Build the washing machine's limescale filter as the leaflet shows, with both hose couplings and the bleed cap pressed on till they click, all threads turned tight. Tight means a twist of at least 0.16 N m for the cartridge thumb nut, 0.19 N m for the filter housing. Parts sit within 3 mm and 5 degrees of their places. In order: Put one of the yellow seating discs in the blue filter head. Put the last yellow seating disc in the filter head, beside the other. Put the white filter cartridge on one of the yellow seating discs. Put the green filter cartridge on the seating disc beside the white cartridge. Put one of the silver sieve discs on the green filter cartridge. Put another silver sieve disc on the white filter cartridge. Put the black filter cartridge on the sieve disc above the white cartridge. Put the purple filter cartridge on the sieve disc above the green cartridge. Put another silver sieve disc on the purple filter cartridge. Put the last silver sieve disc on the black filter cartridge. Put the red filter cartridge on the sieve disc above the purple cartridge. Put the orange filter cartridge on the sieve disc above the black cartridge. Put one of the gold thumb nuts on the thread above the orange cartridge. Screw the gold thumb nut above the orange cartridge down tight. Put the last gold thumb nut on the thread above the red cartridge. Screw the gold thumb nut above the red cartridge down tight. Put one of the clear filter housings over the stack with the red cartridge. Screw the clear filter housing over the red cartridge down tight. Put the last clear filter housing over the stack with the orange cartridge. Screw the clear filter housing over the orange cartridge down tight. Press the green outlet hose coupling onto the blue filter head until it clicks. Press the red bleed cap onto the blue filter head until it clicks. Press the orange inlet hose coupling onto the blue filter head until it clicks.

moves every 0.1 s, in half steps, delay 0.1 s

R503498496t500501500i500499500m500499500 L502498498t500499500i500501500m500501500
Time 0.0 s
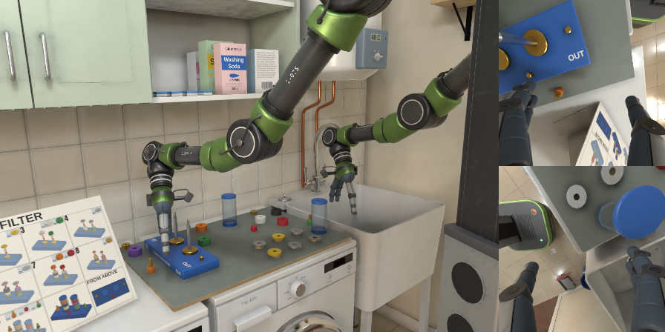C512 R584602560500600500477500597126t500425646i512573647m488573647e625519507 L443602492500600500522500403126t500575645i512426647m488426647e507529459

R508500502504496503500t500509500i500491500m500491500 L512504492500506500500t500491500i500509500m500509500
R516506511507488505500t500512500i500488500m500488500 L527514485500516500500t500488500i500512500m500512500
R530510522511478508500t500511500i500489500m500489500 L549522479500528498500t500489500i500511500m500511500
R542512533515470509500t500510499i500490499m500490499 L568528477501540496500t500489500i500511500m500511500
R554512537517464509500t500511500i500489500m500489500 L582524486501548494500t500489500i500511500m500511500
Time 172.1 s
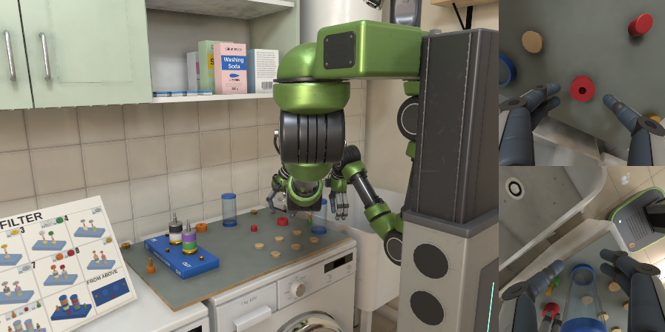C512 R582615576500600501513501401052t500465645i512534647m488534646e617616500 L534620596500600499411500545062t500540645i512461647m488461647e541574503

R500498498
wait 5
R497498495 L497498495
hold
hold
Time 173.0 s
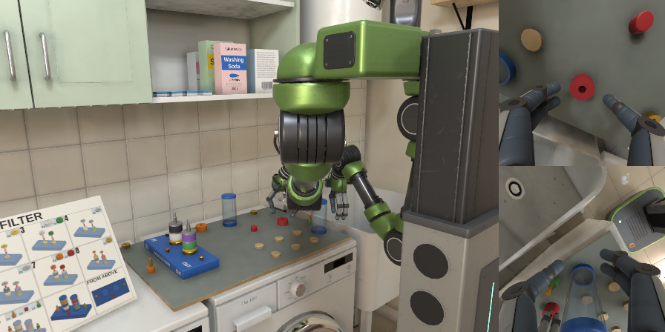C512 R582615576500600501513501401052t500465645i512534647m488534646e617616500 L534620597500600500411500545062t500540645i512461647m488461647e541575503

hold
hold
R498498498 L499516496t500495501i500505500m500505500
L497534495
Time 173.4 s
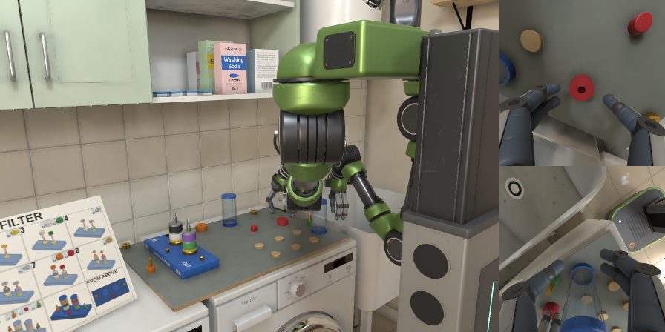C512 R582615576500600501513501401052t500465645i512534647m488534646e617616500 L534621596500600500411500545059t500538645i512462647m488462647e541575503

L497544495i500505500m500505500
L497540495t500495500i500505500m500505500
L499528496t500495500i500505500m500505500
L499516496t500494500i500506500m500505500
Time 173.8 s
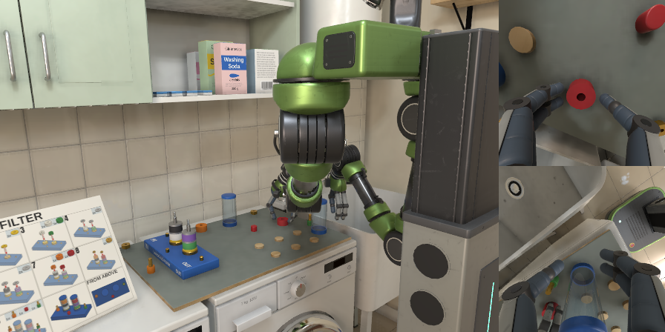C512 R582615576500600501513501401052t500465645i512534647m488534646e617616500 L533627596500600500411500545049t500533646i512467647m488467647e541576502

Lt500494500i500506500m500505500
Lt500494500i500506500m500506500
L498500498t500494500i500506500m500506500
Lt500494500i500506500m500506500
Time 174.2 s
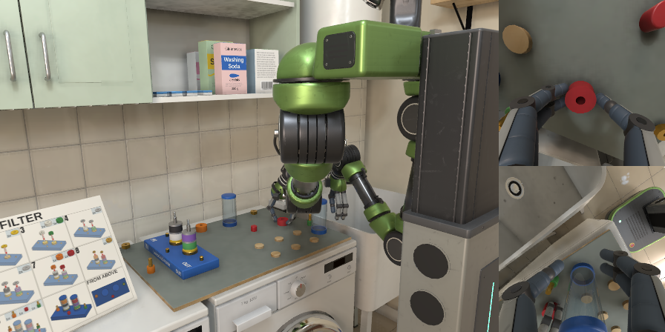C512 R582615576500600501513501401052t500465645i512534647m488534646e617616500 L533628596500600500411500545037t500527646i512473647m488473647e541576502

Lt500498499i500502499m500501499
Lt500491497i500507498m500507498
L501494496t500483494i500513496m500513496
L497488493t500477491i500517494m500518494
L482476478t500479492m500518495
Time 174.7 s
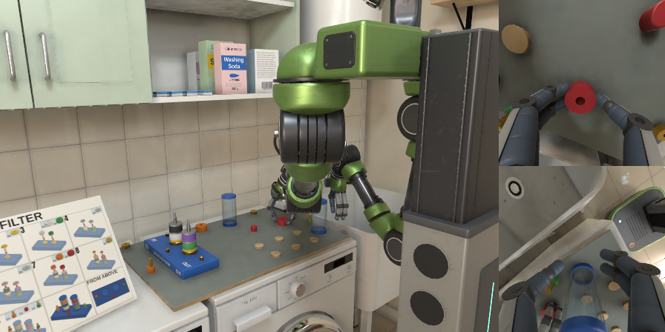C512 R582615576500600501513501401052t500465645i512534647m488534646e617616500 L533628596500600500411500545033t500525645i512475647m488473647e541576502

L459466457i500517494
L433456434
L413450414i500517495
L401448401
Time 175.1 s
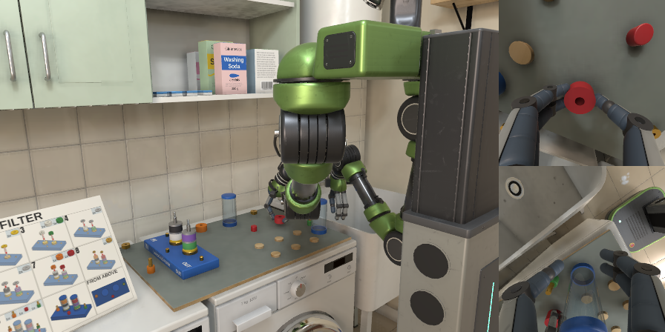C512 R582615576500600501513501401052t500465645i512534647m488534646e617616500 L525622589500600500411500545033t500524645i512475646m488474646e537584496

L396446396
L396446394
L396446394
L396446394
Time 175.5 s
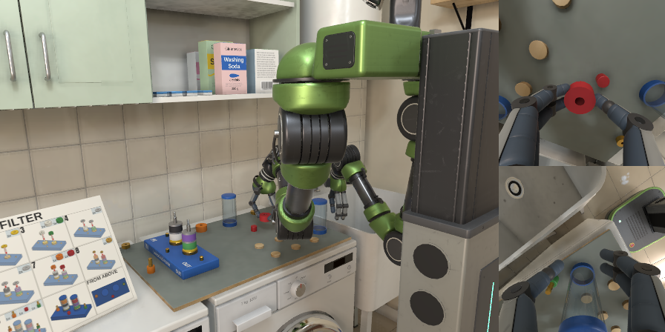C512 R582615576500600501513501401052t500465645i512534647m488534646e617616500 L511615576500600500411500545033t500524645i512475646m488474646e530593487

L396446394
L395446394
L395446394
L395446394
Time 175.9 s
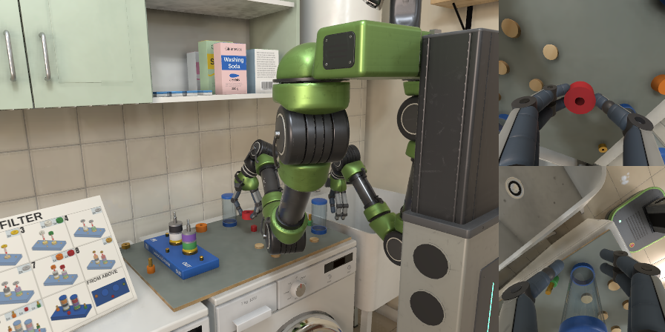C512 R582615576500600501513501401052t500465645i512534647m488534646e617616500 L495607560500600500411500546033t500524645i512475646m488474646e523598480

L396446394
L396446394
L396446394
L396446396
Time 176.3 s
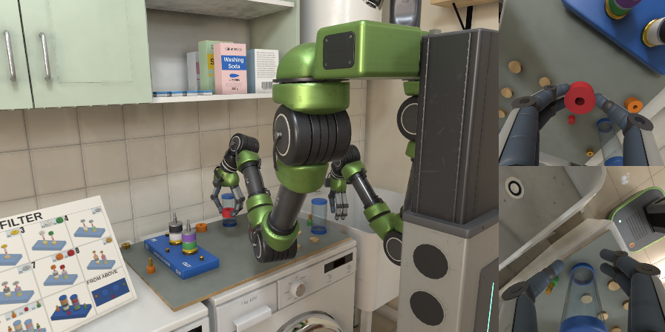C512 R582615576500600501513501401052t500465645i512534647m488534646e617616500 L479599545500600500411500546032t500524645i512475646m488474646e515600475

L396446396
L398452398
L405462404
L424480422
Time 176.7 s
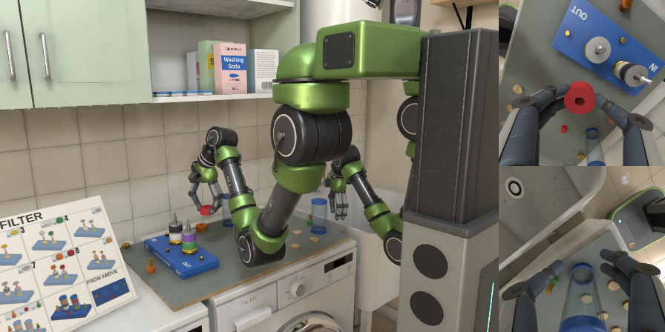C512 R582615576500600501513501401052t500465645i512534647m488534646e617616500 L463592530500600500411500546032t500524645i512475646m488474646e506600471

L444496442
L468504465
hold
hold
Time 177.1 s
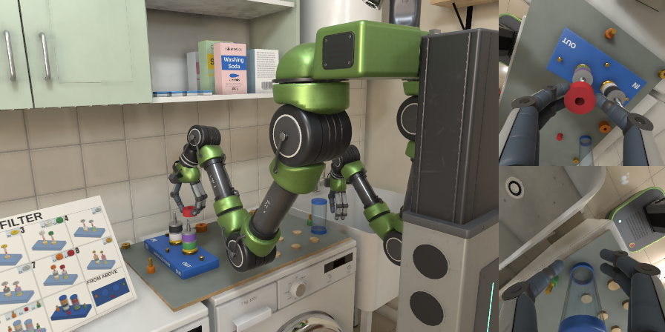C512 R582615575500600501513501401052t500465645i512534647m488534646e617616500 L454591521500600500411500545032t500524645i512475646m488474646e502600468

hold
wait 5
L504500499
hold
hold
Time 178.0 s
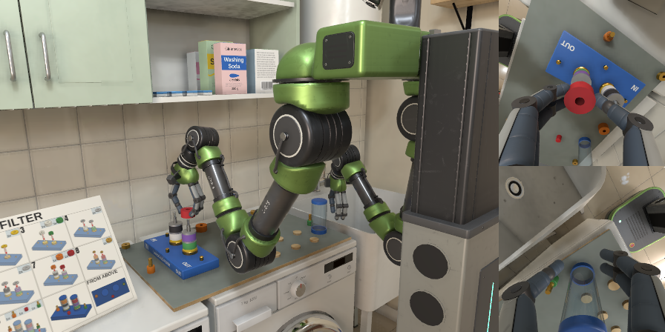C512 R582615576500600501513501401052t500465645i512534647m488534646e617616500 L454591521500600500411500545032t500524645i512475646m488474646e503600467

Lm500519494
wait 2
L498504500501500496500
L496512499499500494500
L496524499
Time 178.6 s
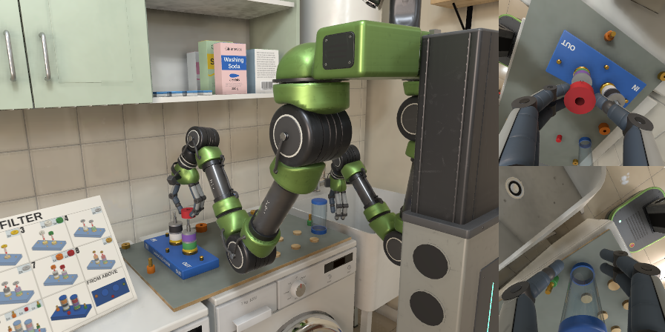C512 R582615576500600501513501401052t500465645i512534647m488534646e617616500 L454592521501600500411501546032t500524645i512475646m488474646e502600467

L496536497
L498548498
L501558496
L502550498
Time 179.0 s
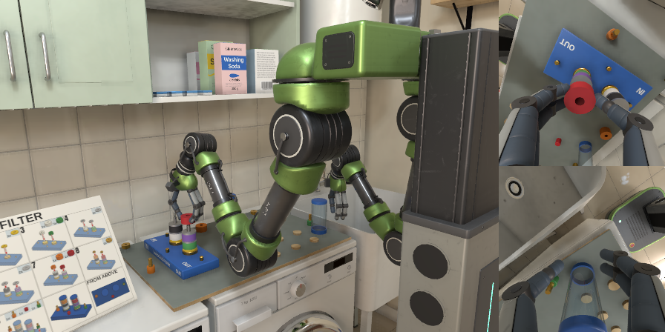C512 R582615576500600501513501401052t500465645i512534647m488534646e617616500 L453598521503600499411503545032t500524645i512475646m488474646e504603464

L502536498
L500518498
L500508498
hold
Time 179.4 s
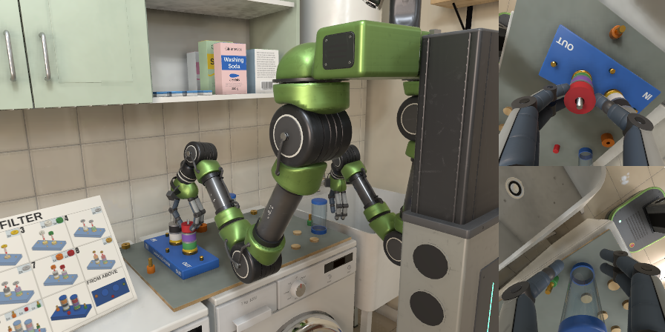C512 R582615576500600501513501401052t500465645i512534647m488534646e617616500 L453603521503600499411503545032t500524645i512475646m488474646e506604462

hold
hold
Lt500485496i500513496m500514496
L502496498t500495499i500505499m500505499
L502492498t500501500i500499500m500499500
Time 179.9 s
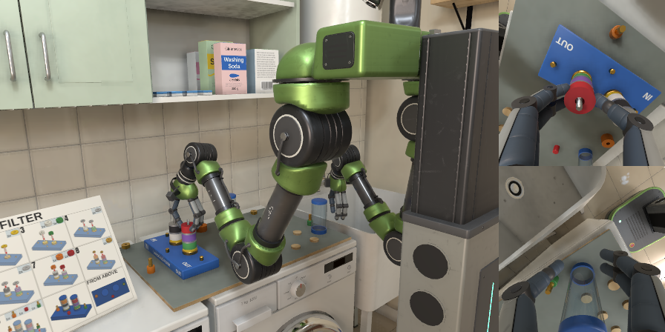C512 R582615576500600501513501401052t500465645i512534647m488534646e616616500 L453603521503600499411503545033t500525645i512475646m488474646e506604462

L502486500t500502500i500498500m500498500
L500464508t500503500i500497500m500497500
L502442523t500503500i500496500m500496500
L501428555t500513500i500487500m500488500
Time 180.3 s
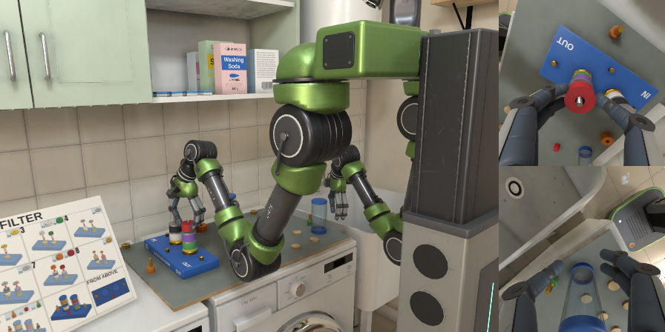C512 R582615575500600501513501401052t500465645i512534647m488534646e616616500 L453599522503600499411503545040t500528645i512472647m488470647e504603464

L501430590i500485499m500490500
L502464616500500502500i500489500
L503500631i500496500
L505538631502500502500
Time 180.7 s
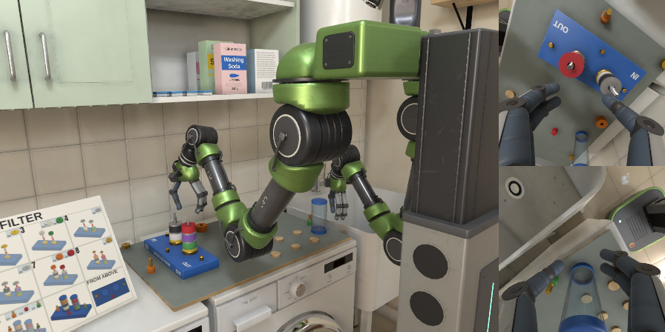C512 R582615576500600501513501401052t500465645i512534647m488534646e617616500 L453592537502600499411503545062t500540645i512459647m488461647e501594476

L503560629i500502500
L504576627
L502582627502500502500i500501500
L502584627
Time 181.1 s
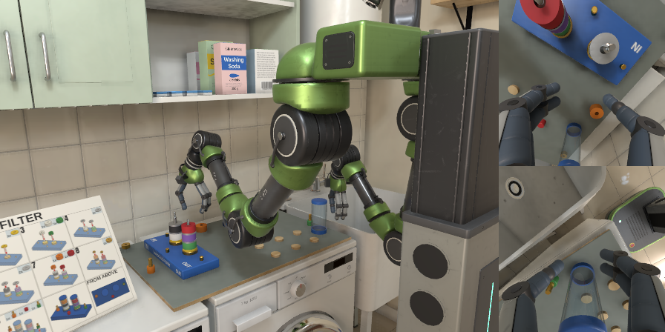C512 R582615576500600501513501401052t500465645i512534647m488534646e617616500 L454602557502600499411502545062t500540645i512460647m488461647e503589484

L502584625
L503580621504500503500
L503574611
L503560590504500503500
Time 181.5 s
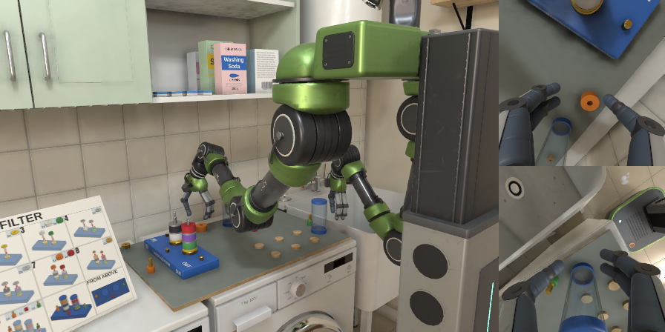C512 R582615576500600501513501401052t500465645i512534647m488534646e617616500 L454614576501600499411501545062t500540645i512460647m488461647e503581492

L501546565
L501528537
hold
hold
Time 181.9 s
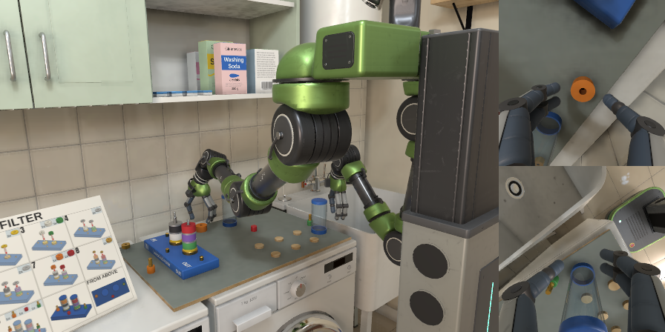C512 R582615576500600501513501401052t500465645i512534647m488534646e617616500 L454620585500600499411501545062t500540645i512460647m488461647e503575497

hold
L500500498
hold
hold
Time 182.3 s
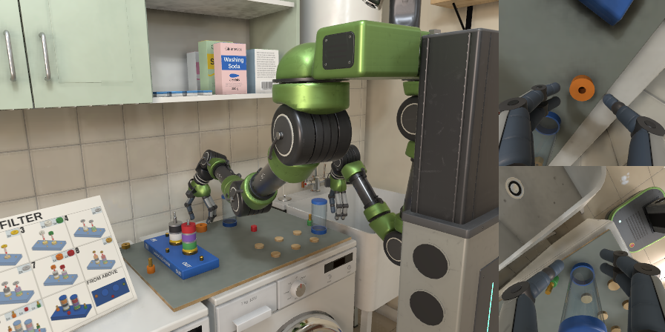C512 R582615576500600501513501401052t500465645i512534647m488534646e617616500 L454620585500600500411500545062t500540645i512460647m488461647e503575498

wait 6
L498516498t500495500i500505500m500505500
L498534498
L498542498t500495500i500505500m500505500
L499540496t500495500i500505500m500505500
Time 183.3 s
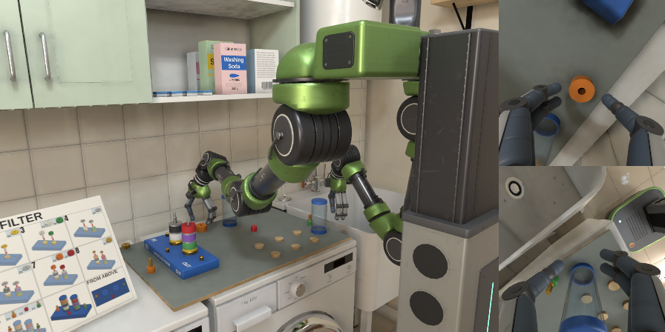C512 R582615576500600501513501401052t500465645i512534647m488534646e617616500 L454623585500600500411500545055t500536645i512464647m488464647e503575497

L500528498t500495500i500505500m500505500
L501518496t500495500i500505500m500505500
Lt500495500i500505500m500505500
Lt500495500i500505500m500505500
